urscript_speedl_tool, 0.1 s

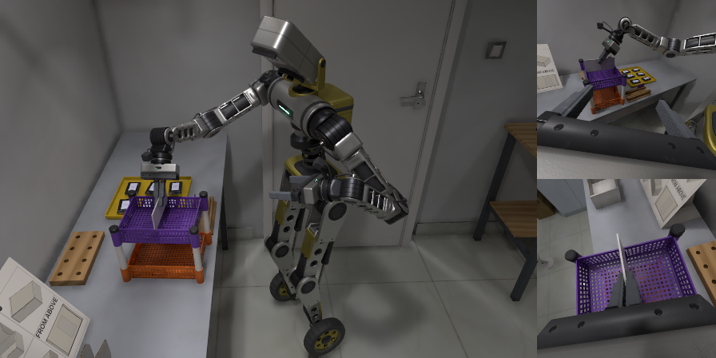R -347 820 1081, -2 76 -65, -100 0 3, 2. L 41 726 1030, -84 27 47, 51 14 85, 110. Base. Camera 1070, 0 56 83, 100 1 0

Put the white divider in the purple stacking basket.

speedl(in_tool([-0.033, 0.000, 0.042, 0.00, 0.00, 0.00]), a=5) # right
rq_move(255) # right
speedl(in_tool([0.000, 0.000, 0.000, 0.00, 0.00, 0.00]), a=5) # left
rq_move(0) # left
set_base([0.000, 0.000, 0.00])
